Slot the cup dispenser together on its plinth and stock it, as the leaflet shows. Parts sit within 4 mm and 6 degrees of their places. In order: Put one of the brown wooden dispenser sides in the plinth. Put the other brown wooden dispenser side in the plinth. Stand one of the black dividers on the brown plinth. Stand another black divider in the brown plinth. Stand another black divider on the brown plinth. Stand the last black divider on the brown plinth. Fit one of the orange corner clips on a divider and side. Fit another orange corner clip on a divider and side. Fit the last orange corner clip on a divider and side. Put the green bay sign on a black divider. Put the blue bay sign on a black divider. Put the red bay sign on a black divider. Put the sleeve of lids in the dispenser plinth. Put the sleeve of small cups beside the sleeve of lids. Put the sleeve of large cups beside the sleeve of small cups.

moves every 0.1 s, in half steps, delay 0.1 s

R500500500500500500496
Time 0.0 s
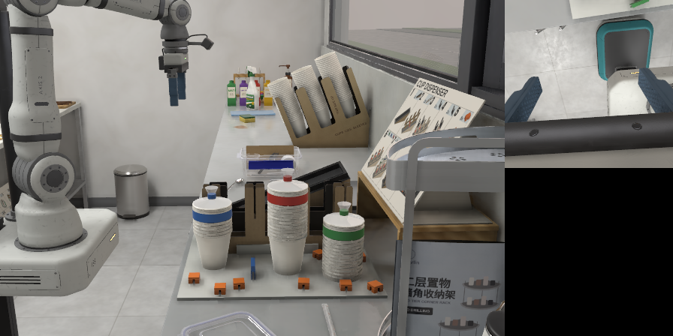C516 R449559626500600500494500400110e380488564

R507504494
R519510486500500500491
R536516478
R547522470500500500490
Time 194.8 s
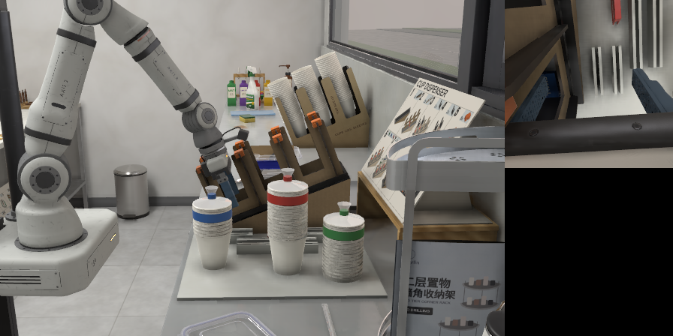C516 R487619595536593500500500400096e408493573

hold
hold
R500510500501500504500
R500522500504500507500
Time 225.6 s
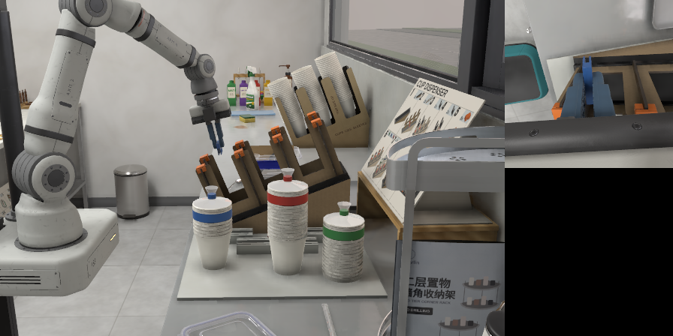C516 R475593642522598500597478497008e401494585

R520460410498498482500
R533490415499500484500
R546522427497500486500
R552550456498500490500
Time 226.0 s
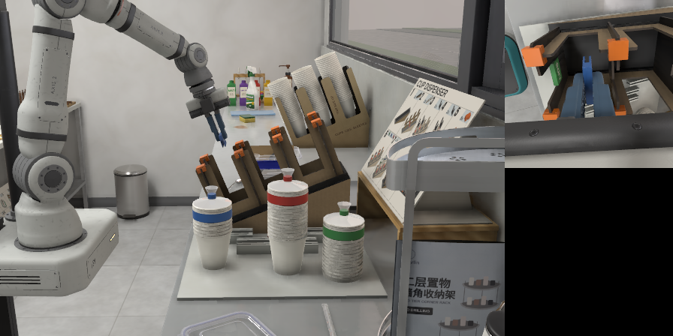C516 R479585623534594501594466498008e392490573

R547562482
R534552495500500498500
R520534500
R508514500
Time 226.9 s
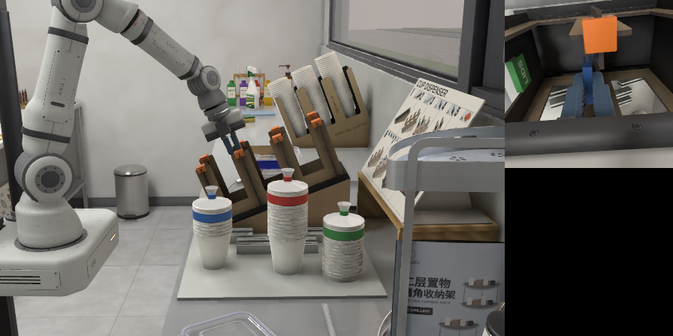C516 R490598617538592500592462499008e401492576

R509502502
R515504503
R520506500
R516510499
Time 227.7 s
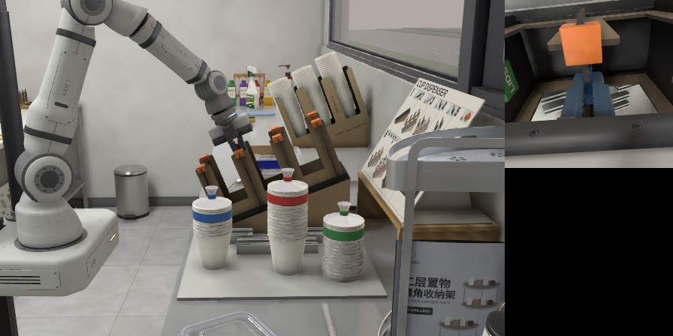C516 R495601617538592500592462499008e406494579

hold
hold
R500500500
hold
R502508502
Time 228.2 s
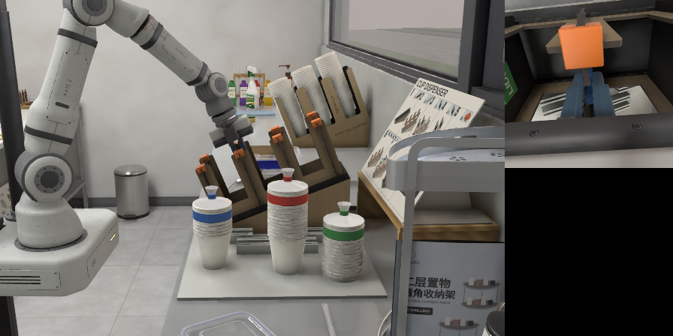C516 R495602617538592500592462499008e407494579

R506514501
R506518501
R506516499500500500512
hold
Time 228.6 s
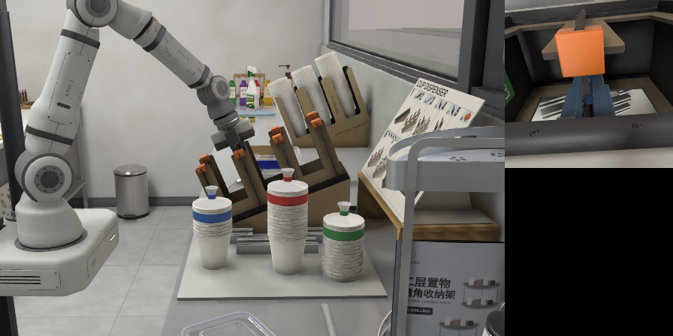C516 R496605618538592500592462499008e409495580

R500502500
hold
hold
hold
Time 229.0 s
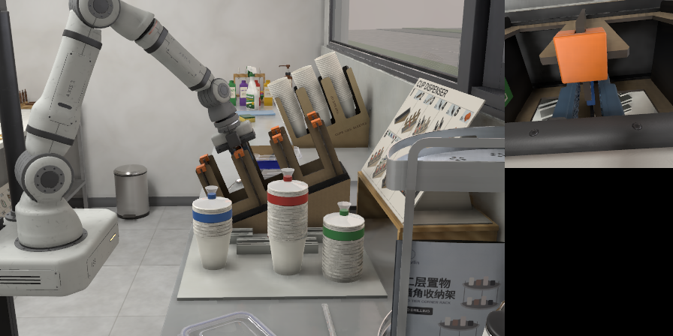C516 R496606617538592500592462499020e410495581

R496488499
R490474500500502500500
R480452500505510503500
R471438500509520504500
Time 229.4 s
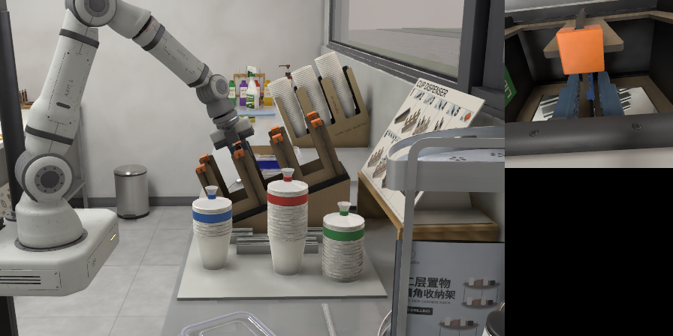C516 R495602617538593500592462497020e408494580

R471428496512528508500
R474428491512532510500
R486436483510534510500
R498446474510534510500
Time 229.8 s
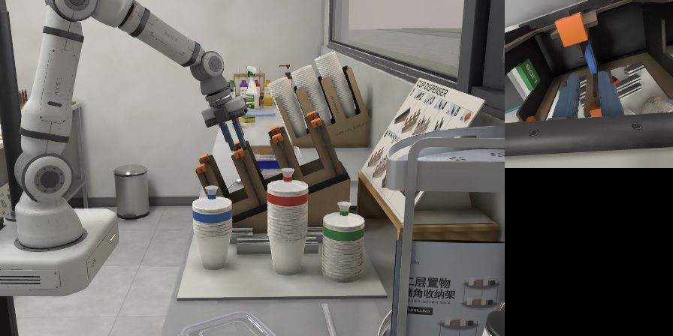C516 R489588616533594500591468475020e399491574

R516458460510534510500
R530468449510536510500
R540480440510536510500
R548492437510534508497
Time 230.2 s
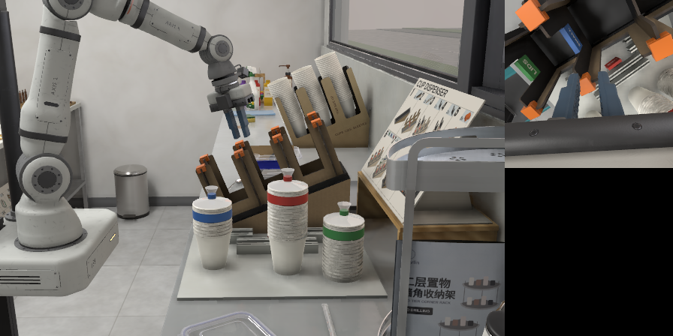C516 R493579607526597500584477450020e398491571

R551506434508534509500
R553520431506536509500
R553536431506536509500
R551550434506536509500
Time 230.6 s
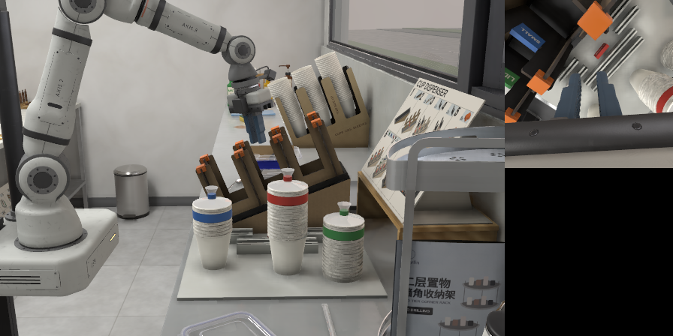C516 R504581593519598500569486429017e406493570

R547560441506536507500
R542568448504536507500
R533574462504536507500
R523576475504536509500
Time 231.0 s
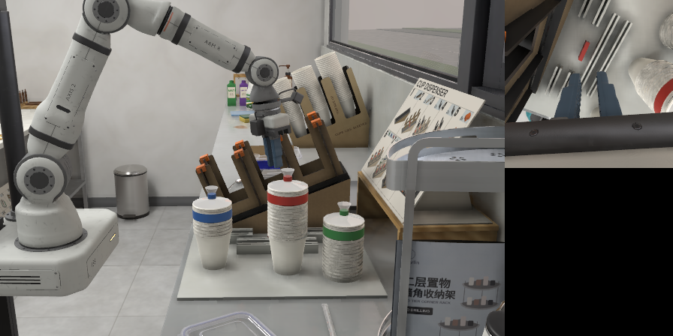C516 R513595581513599500549493413017e420498569

R516578488504536507500
R510582500504536507500
R504586509502536508500
R501586514502536508500
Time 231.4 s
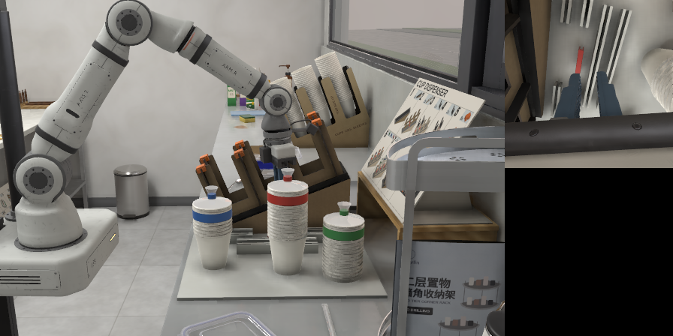C516 R517612579507600500524498403017e432504569

R497580517502534508500
R497570515502530508500
R498550511501522506500
R499532506500512502500
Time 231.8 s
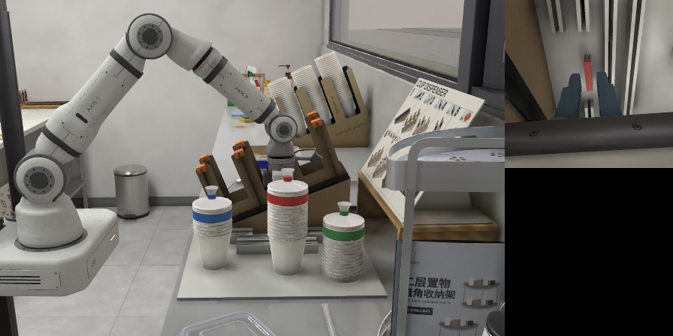C516 R516628582501600500500500400017e442512571

R499514504500506500500
hold
R500500500
hold
hold
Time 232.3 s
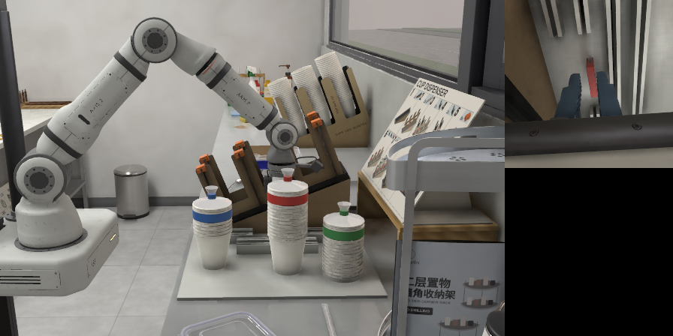C516 R516631583500600500496500400017e444514572

R491504498500496500500
R485512497500492500500
R485522497500492500500
R489530498500494500500
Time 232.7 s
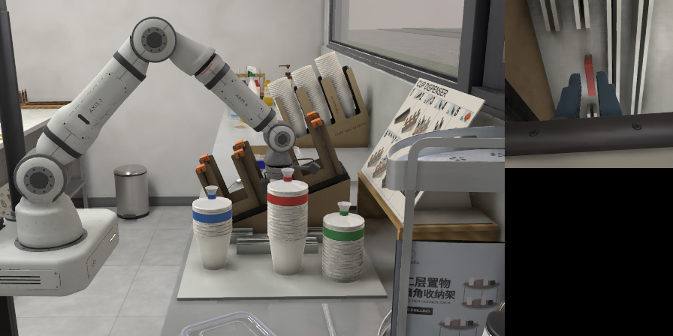C516 R514633582500600500500500400017e444514572

R494532499
R496526499
hold
R500504500
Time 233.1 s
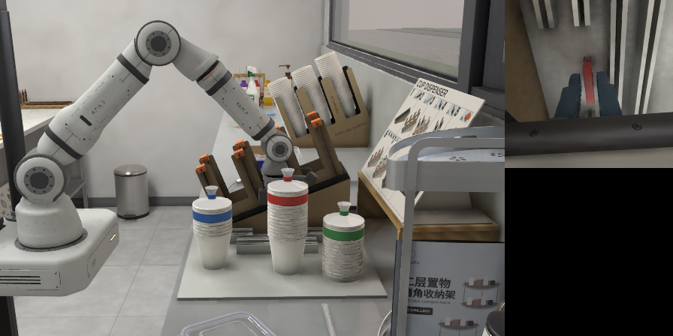C516 R513639582500600500502500400017e446516572

hold
R500500500500500500483
hold
hold
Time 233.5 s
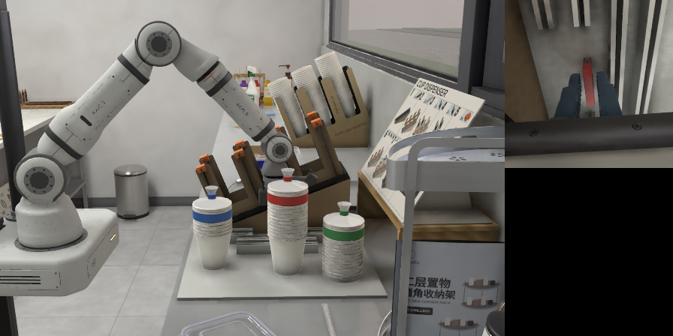C516 R513639582500600500502500400016e446516572

hold
hold
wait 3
R500488500
R500472498500496500500
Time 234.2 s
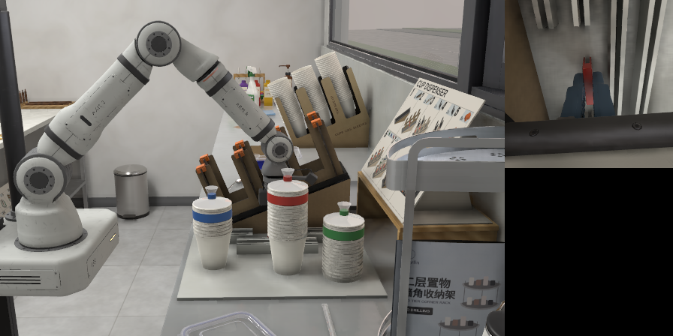C516 R513639582500600500502500400008e446516572

R501450494499486496500
R501432487499478494500
R499416484499470494500
R500408480498466492500
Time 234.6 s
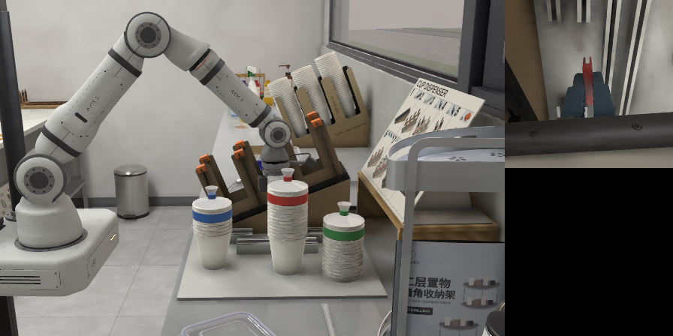C516 R513627580503600500513499401008e441511571

R500406480498464492500
R500406482498464492500
R501404485496466491500
R498404490496466491500
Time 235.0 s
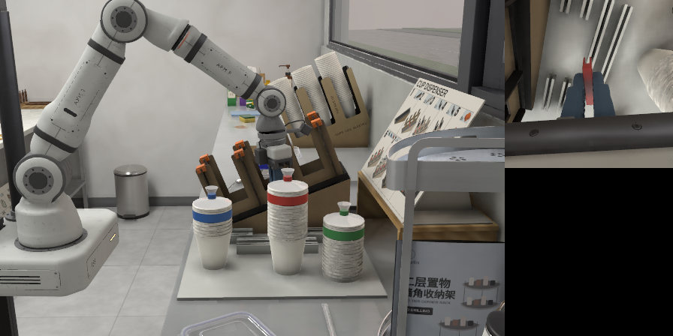C516 R513607576509600500539497408008e430503568

R496406501496466491500
R493408516496466493500
R489412535494466493500
R487414552494466491500
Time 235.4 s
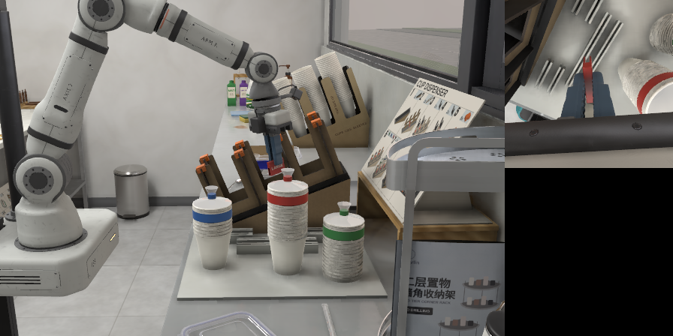C516 R512588578516599500560491421008e418497567

R483420565494468491500
R481430572494468493500
R480446578492468493500
R479462582492466491500
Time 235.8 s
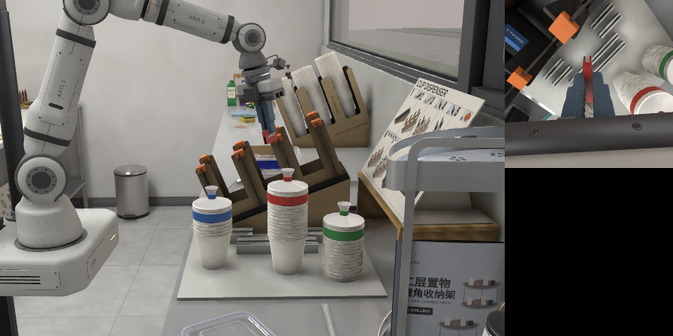C516 R509571592522598500576483438008e409493569

R481480584492466491500
R483496581492466491500
R491516572492466491500
R500530559490466492500
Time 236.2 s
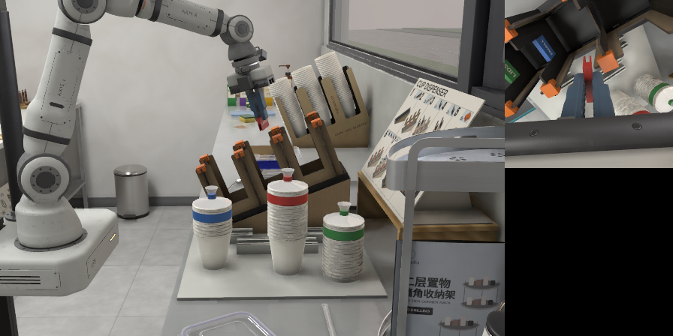C516 R505568609528596499588474460008e405493573

R517544541490466492500
R530558526490466492500
R537566512490470492500
R538562504490474492500
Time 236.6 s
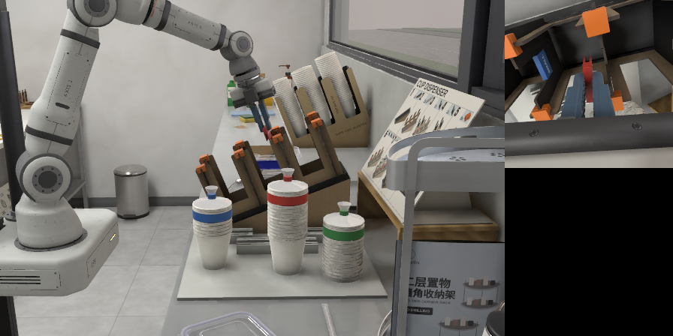C516 R509579617533594500593467485008e409494578

R531546500492480493500
R520528498497488497500
R508512498500494498500
hold
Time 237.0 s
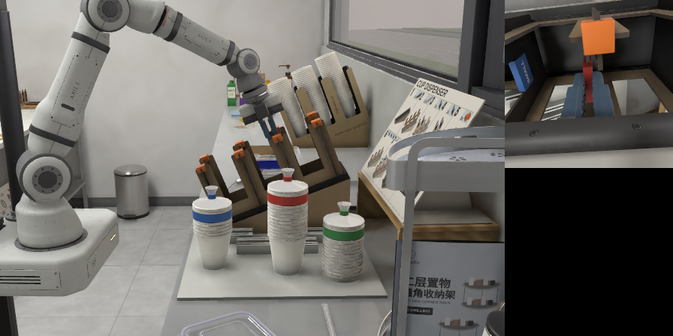C516 R515588617537593500593463498008e415497580

hold
hold
R502496500
R504494501
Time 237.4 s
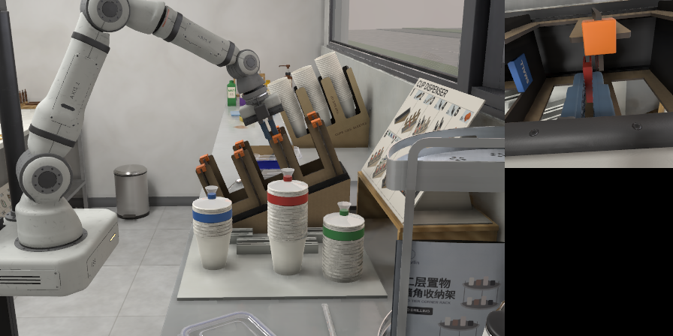C516 R515588617537593500593463499008e416497580

R512498499
R518504500
R518510500
R513512501
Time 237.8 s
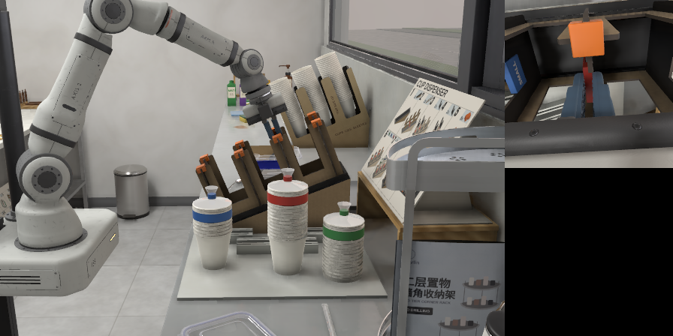C516 R518588617537593500593463499008e417498581

R506514501
R504514499
R504510499
hold
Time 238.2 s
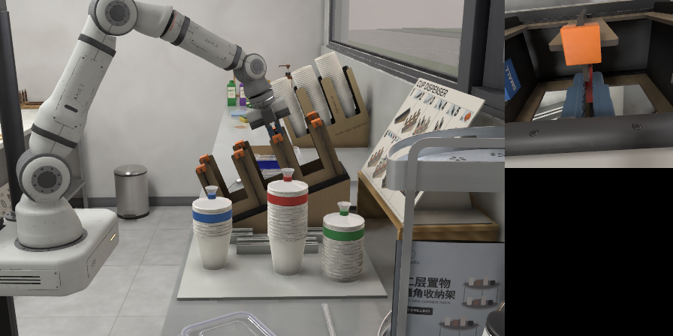C516 R519591617537593500593463499008e420499581

R500500500
hold
R500502500
R504508499
R508514500
R512514499
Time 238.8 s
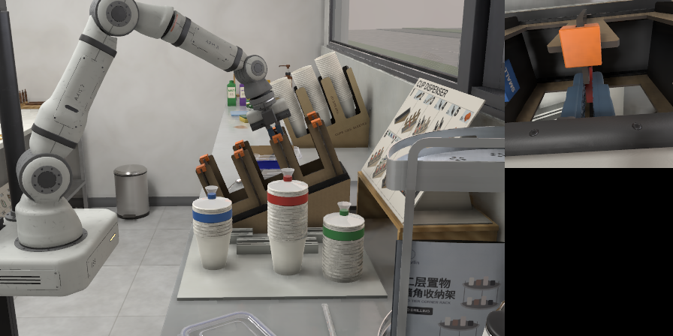C516 R520592617537593500593463499008e420500582

R512512499500500500512
hold
hold
hold
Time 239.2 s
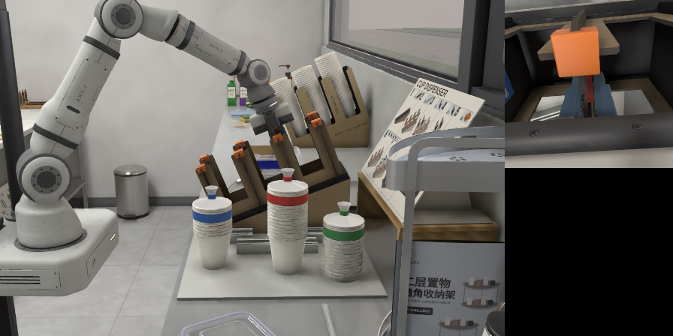C516 R522594617537593500593463499015e423501582

hold
hold
hold
R496488501
R490474500500502500500
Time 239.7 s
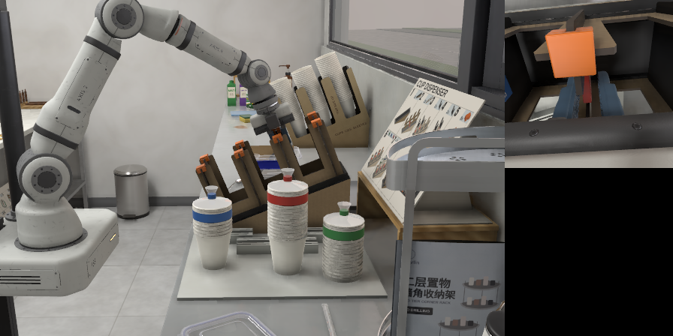C516 R522594617537593500593463499020e423501582

R479450496502510502500
R474430491508520507510
R476422483510526510500
R482426471511530512524
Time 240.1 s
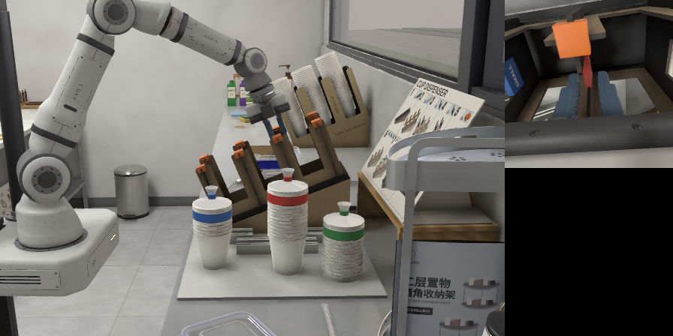C516 R518585617535594500593465491020e418498580

R495438456511534512500
R506450441510534510529
R519466426508534510500
R529476416509534512533
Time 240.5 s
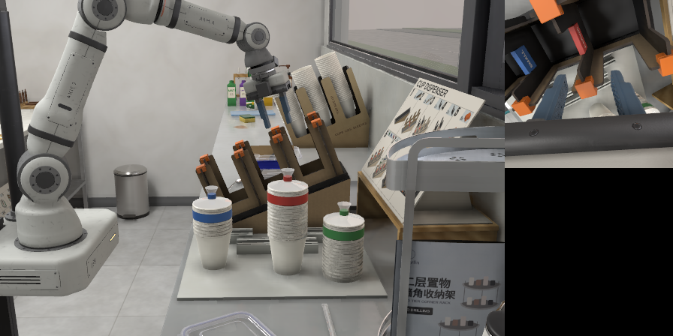C516 R517571608528596500591474467053e415496576

R538488408509534512500
R543498405506534511529
R543506405504534509500
R543512405504532509519
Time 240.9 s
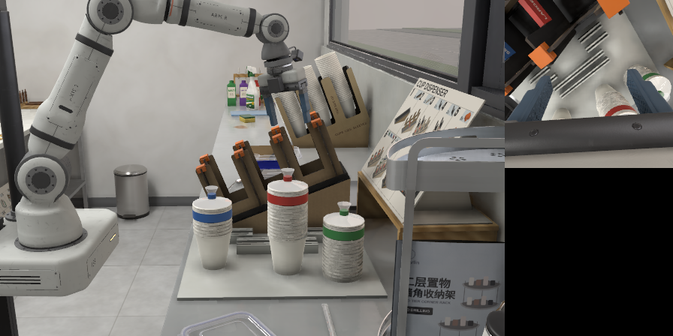C516 R524568589519598500581484444089e422499571

R543520405504532511500
R541528405504532511503
R541536407502532510500
R540540412502532508500
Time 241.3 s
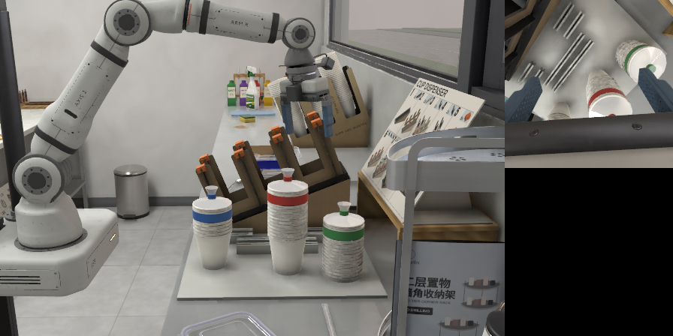C516 R533572569511599500566493425110e434505565

R538544412502530508500
R539548414502530508500
R538554418500528508500
R533560425500526508500
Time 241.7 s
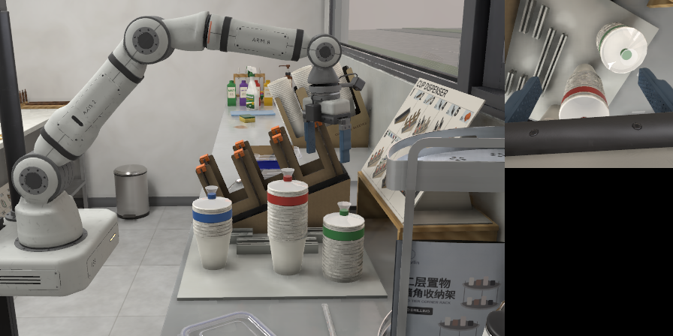C516 R541581550505600500548498412110e446515557

R525570444499520506500
R516574462501512504500
R507558484500506500500
R503538493
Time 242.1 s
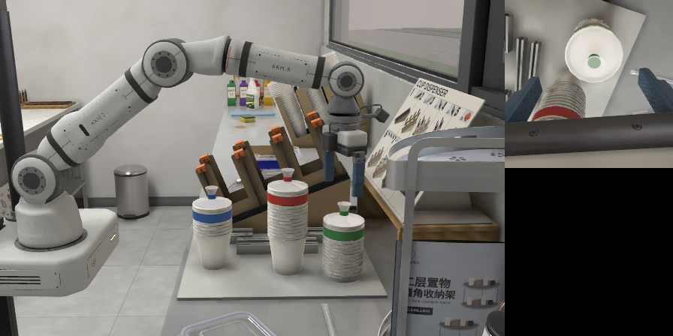C516 R547596537500600500535500406110e456526551

R500516500
R500504500500500500500
hold
hold
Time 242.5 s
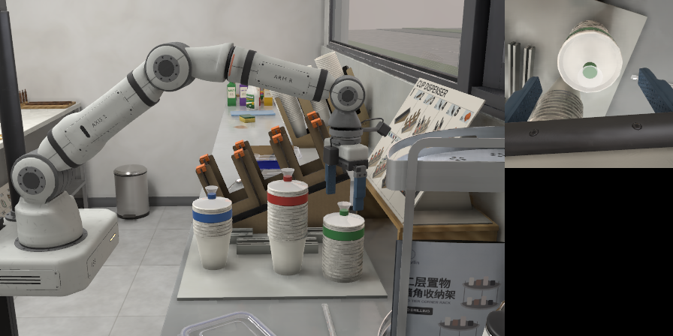C516 R547601537500600500533500406110e456527550

hold
R500510500
R500524500500500500497
R500544500
R502558500
